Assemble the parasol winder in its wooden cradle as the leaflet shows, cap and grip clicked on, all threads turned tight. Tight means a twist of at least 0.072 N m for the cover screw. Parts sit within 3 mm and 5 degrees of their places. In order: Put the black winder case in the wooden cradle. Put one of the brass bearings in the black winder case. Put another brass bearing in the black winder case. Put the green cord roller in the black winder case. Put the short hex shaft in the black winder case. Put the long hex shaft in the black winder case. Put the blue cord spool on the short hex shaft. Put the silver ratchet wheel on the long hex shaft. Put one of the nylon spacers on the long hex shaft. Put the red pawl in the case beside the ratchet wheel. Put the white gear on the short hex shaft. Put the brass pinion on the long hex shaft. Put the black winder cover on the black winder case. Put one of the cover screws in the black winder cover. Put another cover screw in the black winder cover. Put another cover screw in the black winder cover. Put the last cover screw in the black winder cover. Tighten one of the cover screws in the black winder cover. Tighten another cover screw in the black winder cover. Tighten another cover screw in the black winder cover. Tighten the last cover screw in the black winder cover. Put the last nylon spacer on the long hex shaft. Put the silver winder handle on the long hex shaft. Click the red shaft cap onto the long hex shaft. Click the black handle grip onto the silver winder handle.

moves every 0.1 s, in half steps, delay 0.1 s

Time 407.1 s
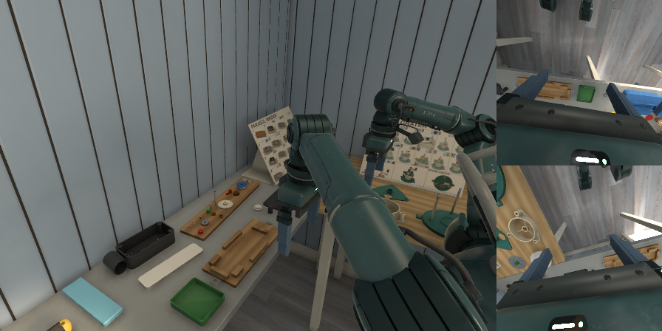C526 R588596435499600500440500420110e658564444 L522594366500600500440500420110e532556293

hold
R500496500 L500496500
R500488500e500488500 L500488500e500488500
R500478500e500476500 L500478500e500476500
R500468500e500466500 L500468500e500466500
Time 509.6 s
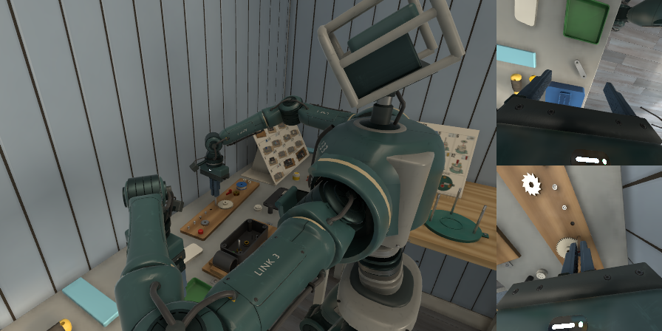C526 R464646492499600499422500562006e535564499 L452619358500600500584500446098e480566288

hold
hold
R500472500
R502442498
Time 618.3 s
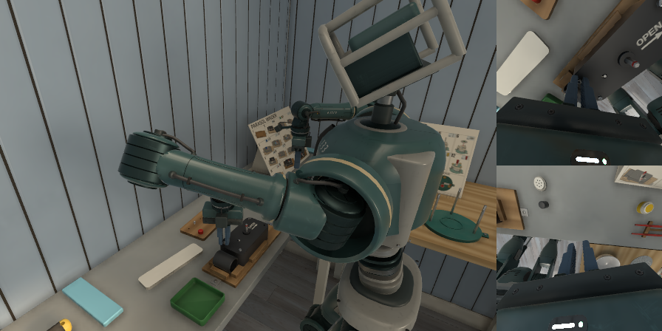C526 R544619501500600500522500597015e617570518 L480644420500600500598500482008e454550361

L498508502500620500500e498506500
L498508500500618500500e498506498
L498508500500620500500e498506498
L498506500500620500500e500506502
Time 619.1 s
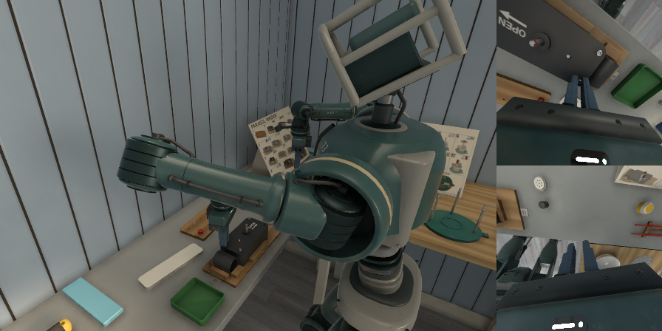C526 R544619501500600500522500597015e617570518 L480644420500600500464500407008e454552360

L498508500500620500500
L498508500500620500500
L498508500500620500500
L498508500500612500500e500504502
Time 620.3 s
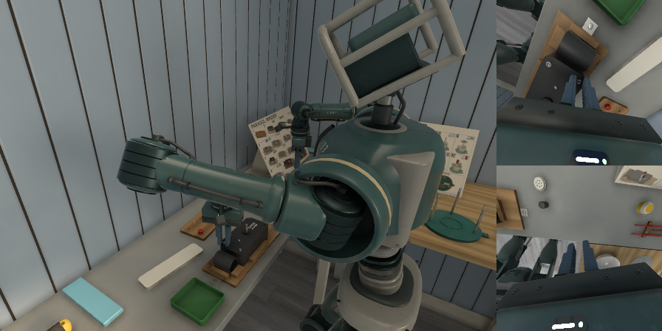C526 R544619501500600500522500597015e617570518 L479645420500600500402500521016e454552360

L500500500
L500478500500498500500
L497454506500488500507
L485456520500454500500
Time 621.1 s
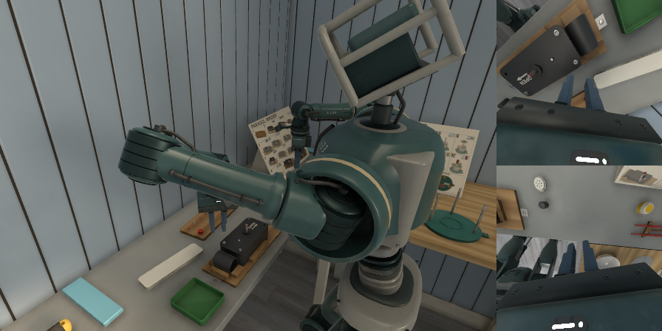C526 R544619501500600500522500597015e617570518 L474637427500600500405500470022e455548362

L462500545500394500500e507502534
L462500545500396500500e509500534
L462500545502394502500
L462500545502394502500
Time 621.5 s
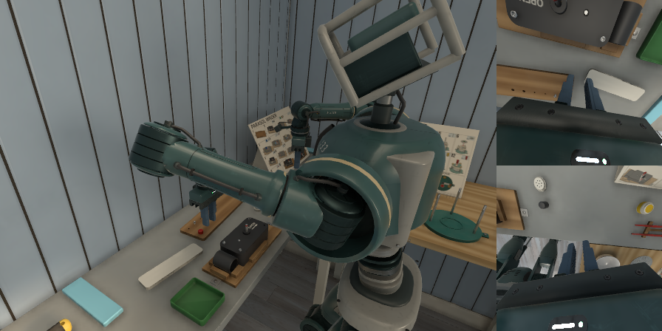C526 R544619501500600500522500597015e617570518 L466637437501600500455500411022e457548370

L462500545500394500500
L462500545500394500500e516504541
L462500545502394502500e517502543
L462498545502394502500e518506541
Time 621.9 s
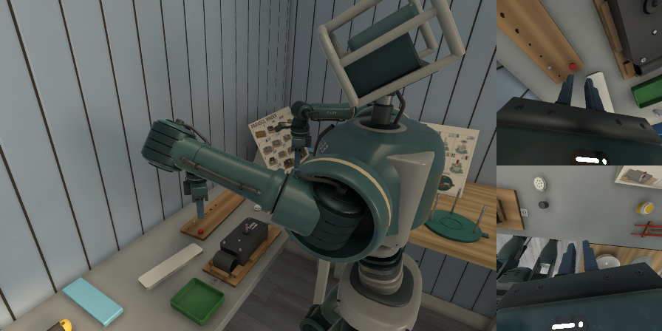C526 R544619501500600500522500597015e617570518 L458637446501600500532499405022e459550378

L463502543502396500500e517514543
L468514537500408500500e514528537
L475528532500426500500e508546528
L485536518500456502500e505540519
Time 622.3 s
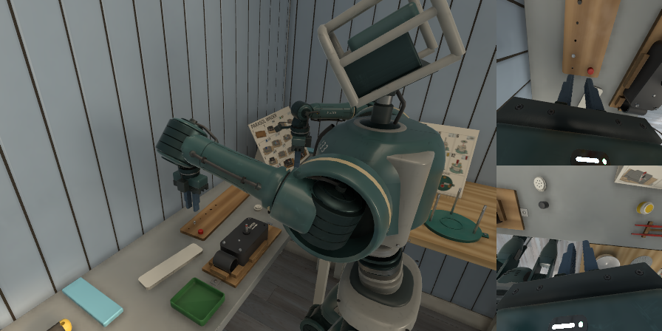C526 R544619501500600500522500597015e617570518 L450638455500600500588500452022e463553387

L493534507502482502500
L498520502
L500508500
hold
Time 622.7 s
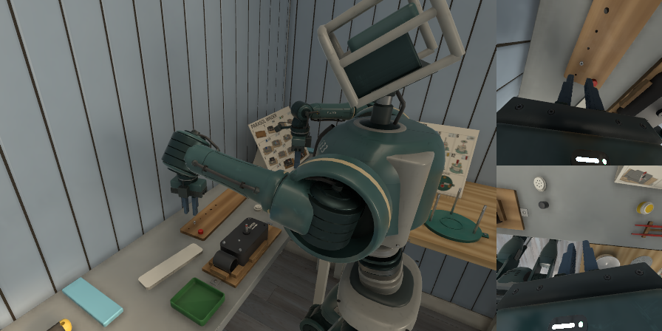C526 R544619501500600500522500597015e617570518 L449644458500600500596500471022e463560390

hold
L502518511
L507536521
L509544522
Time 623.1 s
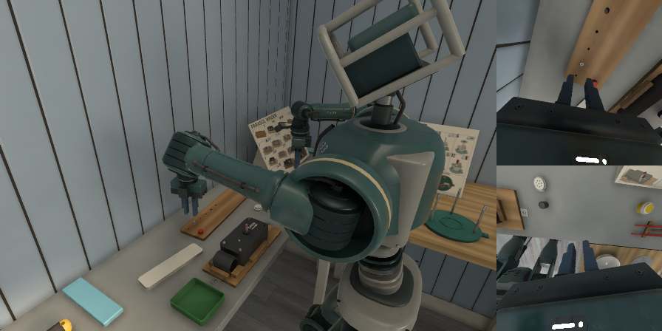C526 R544619501500600500522500597015e617570518 L449646459500600501596500471022e464561391

L507542517
L502538511
L501530504
L500516500
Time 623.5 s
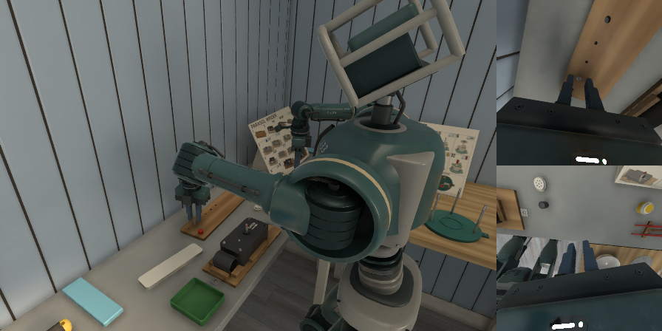C526 R544619501500600500522500597015e617570518 L450655462500600500596500471022e467568396

L500506500
hold
hold
L500500500500500500478
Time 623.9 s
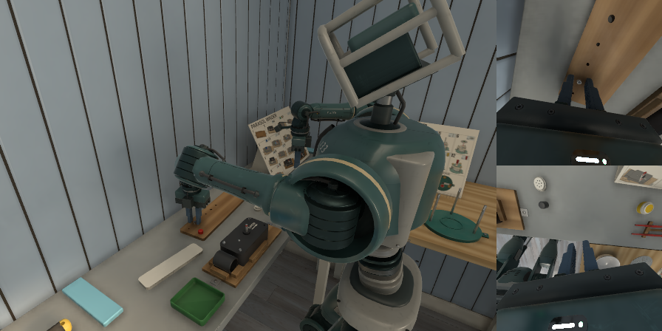C526 R544619501500600500522500597015e617570518 L450657462500600500596500471022e467570396

hold
hold
hold
hold
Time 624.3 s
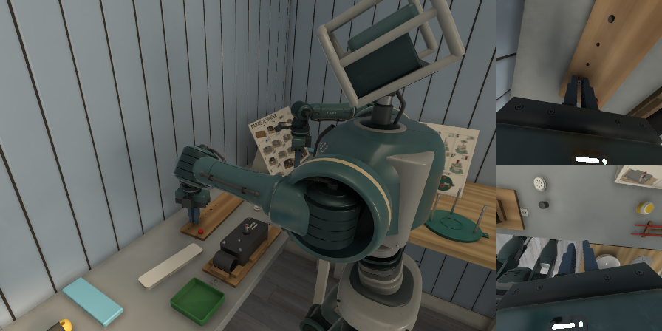C526 R544619501500600500522500597015e617570518 L450657462500600500596500471008e467570396

hold
L502472500
L502442498500498500500
L509414497500490500500
L521402493500478500500
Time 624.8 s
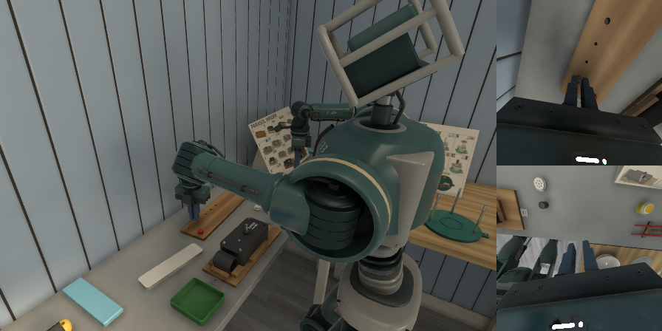C526 R544619501500600500522500597015e617570518 L450651462500600501596501471008e466566395

L547410487500450500500e502412478
L573434477500422498500e507414481
L588466472500404498500e516424488
L594488471500396498500
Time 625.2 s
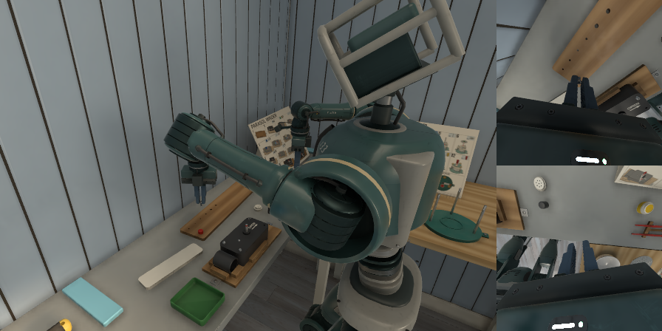C526 R544619501500600500522500597015e617570518 L460633459499600501600501506008e466548390

L596500471500394498500
L596500471500394498500
L598500469500392498500e555436521
L598500469500392498500
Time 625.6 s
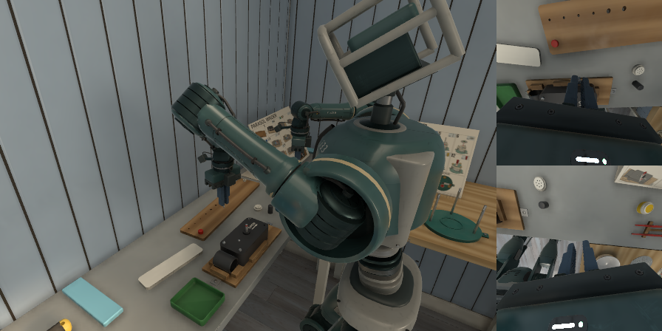C526 R544619501500600500522500597015e617570518 L480632453500600501568500574008e473534390

L596500471500394500500
L594500471500396498500
L585506473500406498500e561470522
L570514479498422498500e530494517
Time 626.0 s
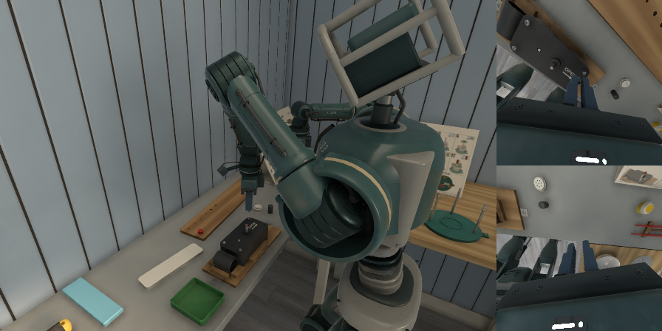C526 R544619501500600500522500597015e617570518 L501632446499600500496499600008e489521396

L543524487498450498500e504514515
L517530495500478500500e490522513
L504520499
hold
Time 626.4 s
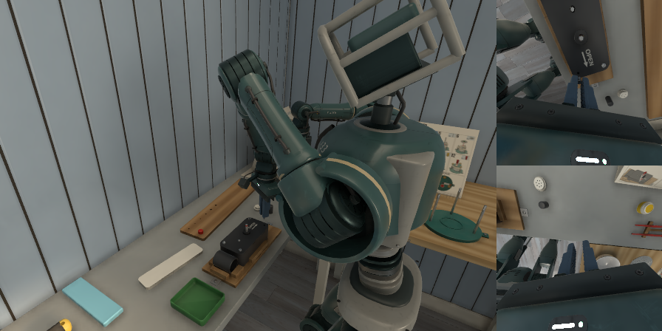C526 R544619501500600500522500597015e617570518 L511636442500600500458500591008e493522400

hold
L500502498
L502506498e490508500
L502512498e484514501
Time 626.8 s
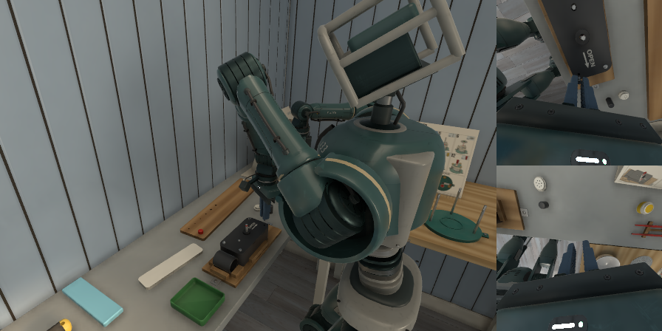C526 R544619501500600500522500597015e617570518 L511637442499600500458500591008e492523400

L500516500e487516504
L500516500e491516507
L500516500e489516504
L500514500e489512502
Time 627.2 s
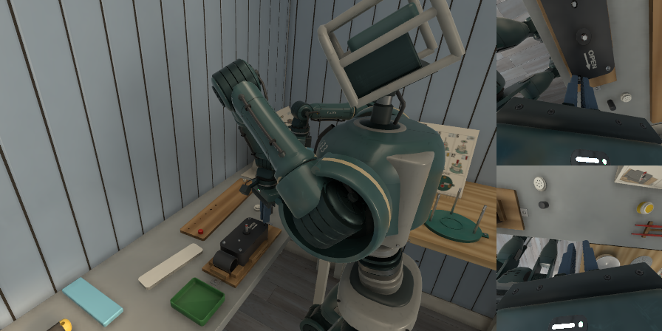C526 R544619501500600500522500597015e617570518 L511641442500600500458500591008e490526401

L500510498e489512502
L500504500e494506501
L500502500
hold
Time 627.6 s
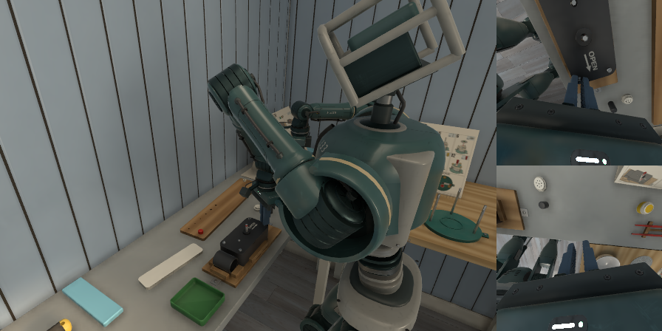C526 R544619501500600500522500597015e617570518 L511642442500600500458500591008e488528402

hold
L500502500
L500504500
L500506500
L500506500e490510498
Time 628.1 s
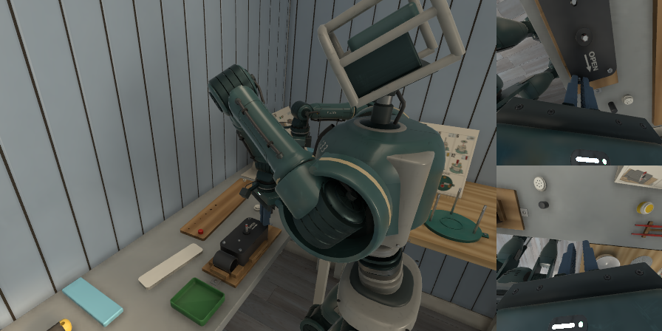C526 R544619501500600500522500597015e617570518 L511643442500600500458500591008e488529402

hold
hold
hold
hold
L500504500
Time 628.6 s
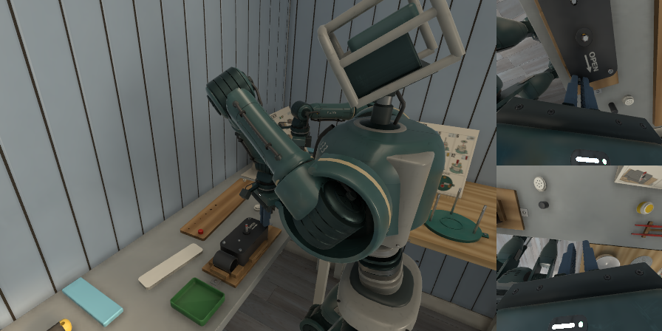C526 R544619501500600500522500597015e617570518 L511644442500600500458500591008e487530402

L500508500
L500508500
L500506500500506500500e482516497
L500506498500546500500e456536487
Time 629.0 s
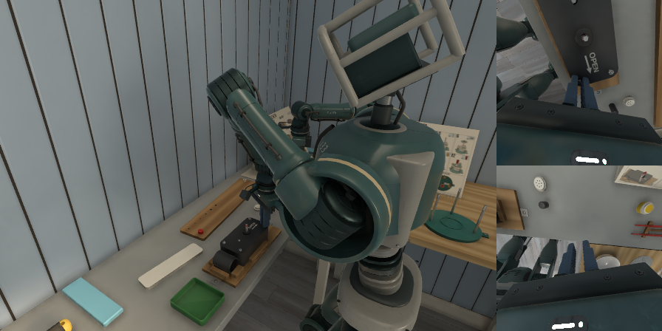C526 R544619501500600500522500597015e617570518 L511645442500600500458500591008e487531402

L500506498498590500500e444548481
L500506498498612500500
L500506498498618500500
L500506498498618500500
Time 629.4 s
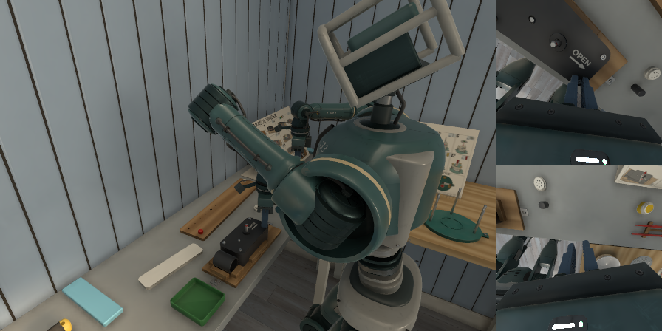C526 R544619501500600500522500597015e617570518 L511644442499600500521500598008e478538399

L500506498498616500500
L500506498498616500500
L500506498498618500500
L500506498498616500500
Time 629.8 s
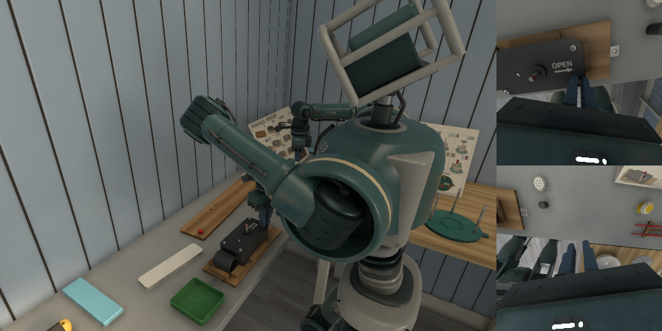C526 R544619501500600500522500597015e617570518 L511644442500600500588500548008e473543397

L499506496498616500500e489516494
L499506496498618500500
L499506496498618500500
L498506498498618500500
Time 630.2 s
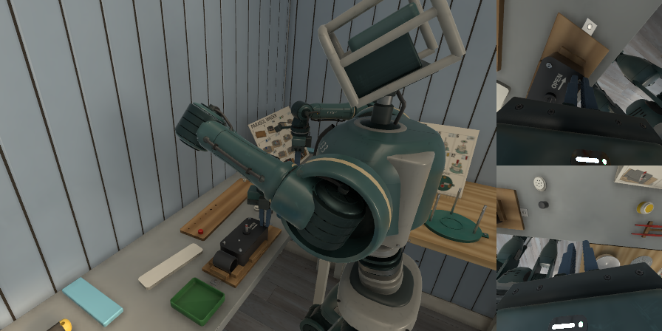C526 R544619501500600500522500597015e617570518 L511644442500600500594500466008e471546395

L498506498498618500500e494514499
L498506498500616500500
L498506498500616500500
L498508498498618500500
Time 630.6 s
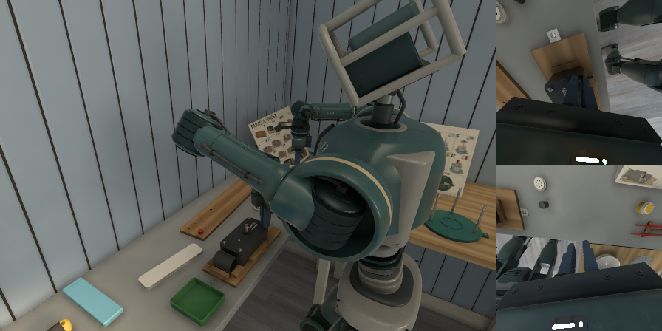C526 R544619501500600500522500597015e617570518 L512644442500600501536501407008e469549394

L498508498498618502500
L498508498500616502500e498508500
L498508498500616500500e496506497
L498508498498616500500e498508500
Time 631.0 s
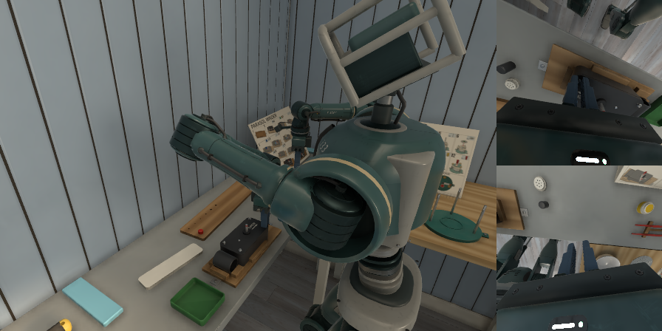C526 R544619501500600500522500597015e617570518 L512644442500600501453501412008e468552394

L498508498498616500500
L498508500498616500500
L498508500498618502500
L498508500500618500500
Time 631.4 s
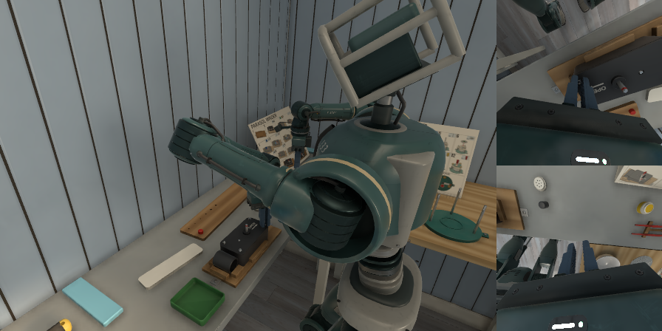C526 R544619501500600500522500597015e617570518 L511644442500600500403500477008e467553393

L500508500500610500500e498506500
L500508500500570500500
hold
hold
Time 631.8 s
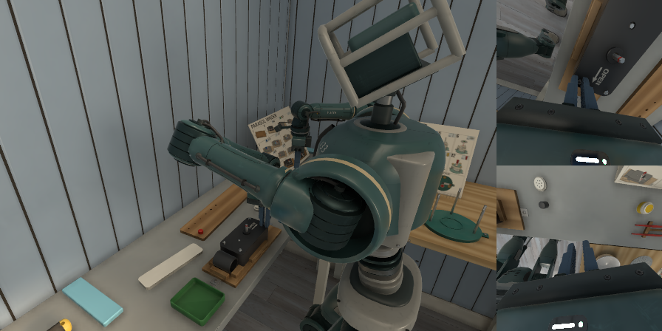C526 R544619501500600500522500597015e617570518 L511644442500600500408500538008e466554393

hold
L500504498
L500500498500502500510
L500500500500502500507
L500500500
hold
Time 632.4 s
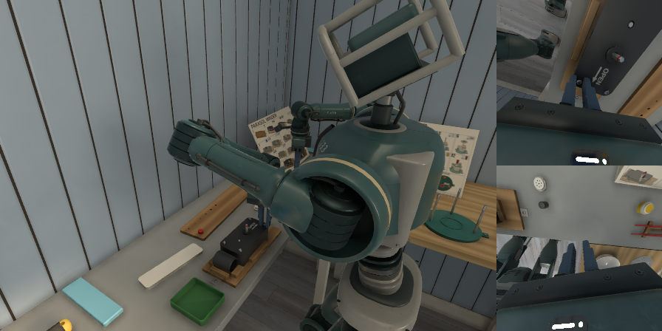C526 R544619501500600500522500597015e617570518 L511644442500600500408500539015e466554393

L500500500498492500500
L500500500500452500500
L500498500500408500500
L500498500500386500500
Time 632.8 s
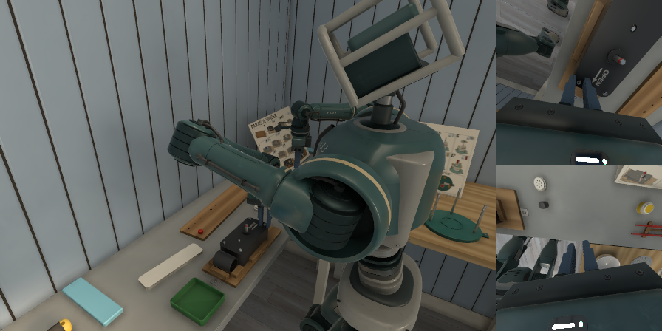C526 R544619501500600500522500597015e617570518 L511644442500600500403500526015e466554393

L500500500500384500500e504490503
L500500500500384500500
L500500500500384500500
L500500500500384500500e506488503
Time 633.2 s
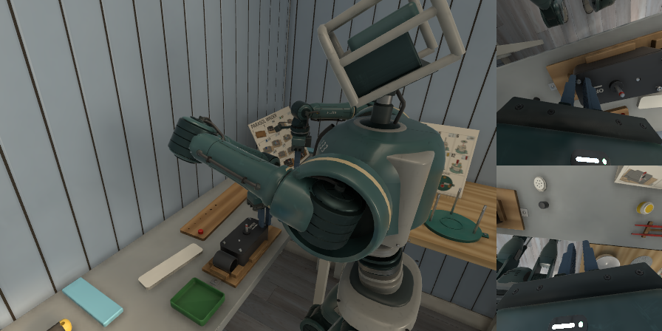C526 R544619501500600500522500597015e617570518 L511644442500600500417500444015e467553393

L500500500500382500500
L500500500500384500500
L500500500500384500500
L500500500500384502500e507486505
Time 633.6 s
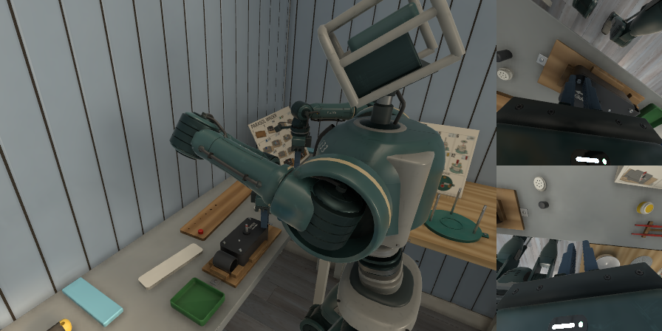C526 R544619501500600500522500597015e617570518 L511644442501600500488500401015e468551394

L500500500502382502500
L500500500502382500500e511482506
L500500500500384498500
L500498500500384500500
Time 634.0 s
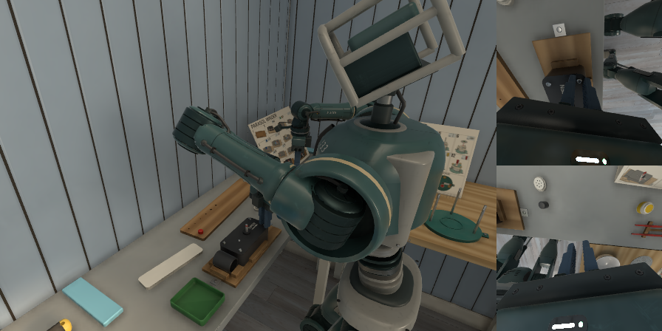C526 R544619501500600500522500597015e617570518 L511644442500600500568500427015e470547395

L500498500500384500500
L500500500500384500500
L500500500500384500500e515480508
L500500500500384500500
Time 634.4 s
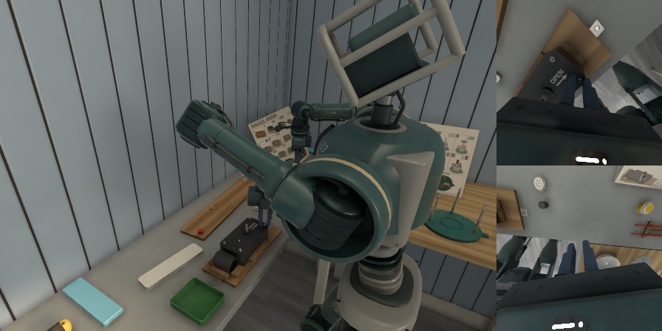C526 R544619501500600500522500597015e617570518 L511644442500600500600500504015e471545396

L500500500500384500500
L498500500500382500500
L500498502502384500500
L500498500500384502500e528472513
